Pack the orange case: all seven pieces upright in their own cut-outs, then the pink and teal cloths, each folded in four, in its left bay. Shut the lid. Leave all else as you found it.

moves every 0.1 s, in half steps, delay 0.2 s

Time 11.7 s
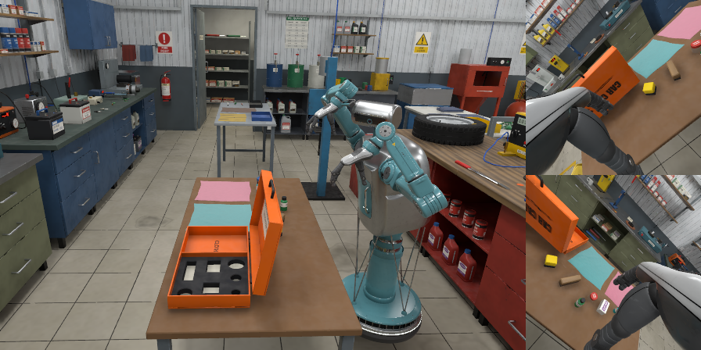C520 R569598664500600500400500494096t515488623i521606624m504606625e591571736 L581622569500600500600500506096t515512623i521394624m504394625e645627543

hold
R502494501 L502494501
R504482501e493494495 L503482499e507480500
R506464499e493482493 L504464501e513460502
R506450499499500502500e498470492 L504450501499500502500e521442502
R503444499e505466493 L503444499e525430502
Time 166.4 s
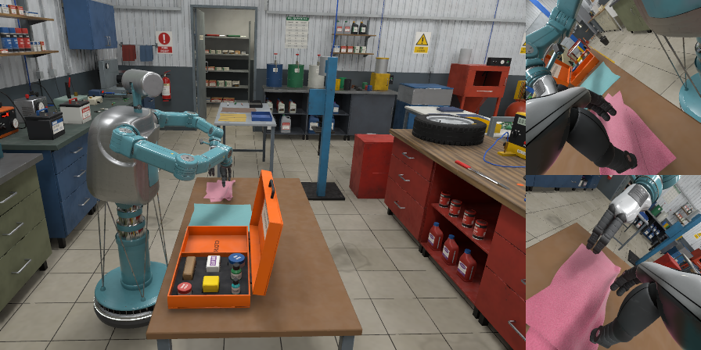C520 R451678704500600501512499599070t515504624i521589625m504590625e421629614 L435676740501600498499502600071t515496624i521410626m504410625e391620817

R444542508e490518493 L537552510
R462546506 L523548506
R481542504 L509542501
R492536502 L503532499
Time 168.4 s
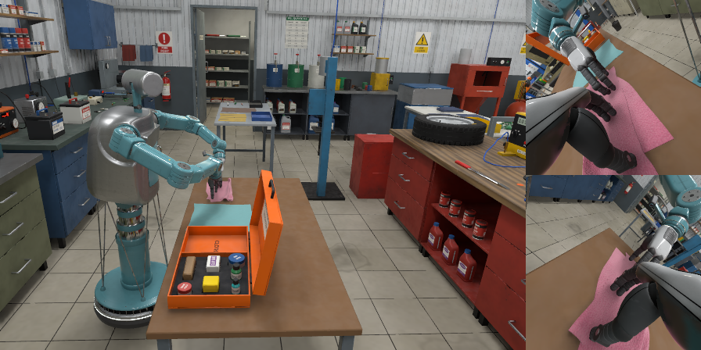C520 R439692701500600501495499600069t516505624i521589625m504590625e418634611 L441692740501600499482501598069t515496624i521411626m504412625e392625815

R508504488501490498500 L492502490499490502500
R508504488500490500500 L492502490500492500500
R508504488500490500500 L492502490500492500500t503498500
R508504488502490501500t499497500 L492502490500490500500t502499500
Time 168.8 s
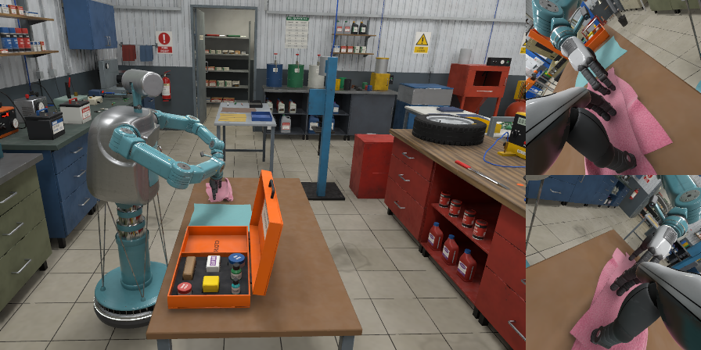C520 R441692700500600501489499599070t514504624i521589625m504590625e417634611 L439692738500600499475501597070t514496624i521411626m504410625e391625815

R508504488502490501500 L492502490500490500500t502495500i500504500m500502500
R508504488500492500500t500497500 L494502491499492502500t501489500i500508500m500505500e502494501
hold
L499500497500498500500t501492500m500504500
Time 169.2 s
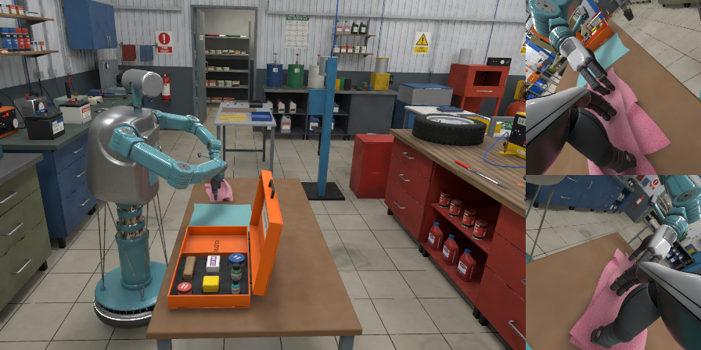C520 R442692698500600501481499598071t514504624i521589625m504590625e418634611 L438692736501600499468501595068t514495624i521412626m504411625e391625815

R501490496 L501486498i500503500m500504500
R502474497t500498499 L500468500m500504500
R513456502502502501500t501500500e510474500 L496452499501508496500i500502500m500504500
R527448504500506500500t501502500 L489446502500518493500t500508500i500493500m500496500
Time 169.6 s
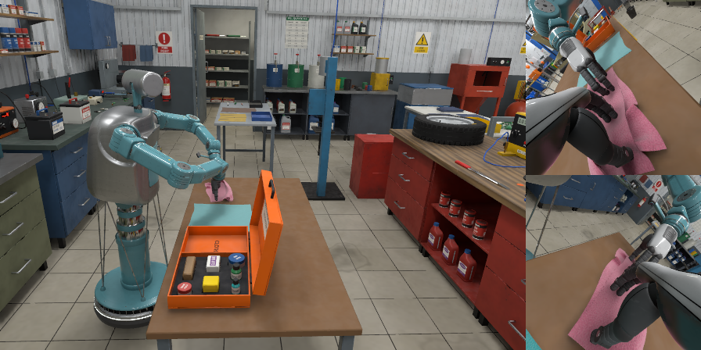C520 R442691697500600501480499598072t514503624i521589625m504590625e418634611 L437691735500600499467501594055t515487625i521418626m504415625e392624815

R544448506500512500500 L486448503501524491500t500510500i500491500m500493500
R558450511500514500500 L484454502502526489500
R560452522500514500500 L483456489501526488500
R556456535500514500500 L485454473500526490500
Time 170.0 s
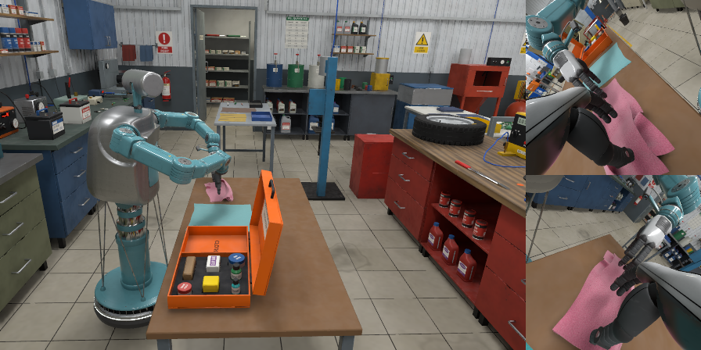C520 R448681697500600501485499599071t515503624i521589625m504590625e420628611 L436681736505600499477502597062t515492625i521414626m504414625e390620818

R542462553500510500500 L488456451502518494500
R528468565500506500500 L493462435502510497500
R517474572e515478571 L497472437e544486464
R511478573e512478568 L498482453
